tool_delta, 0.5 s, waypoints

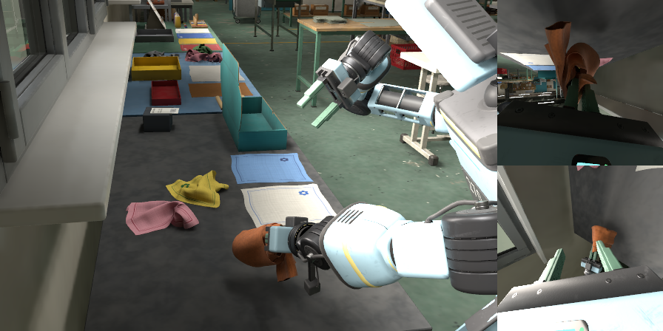R 149 351 1128, -68 64 -36, 56 77 30, 60. L 62 559 913, -39 46 80, -92 -24 -31, 8. Base. Camera 710, 1 40 92, 100 -2 0

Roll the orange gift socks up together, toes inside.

R500500500 L470504498499498540499 B500500500
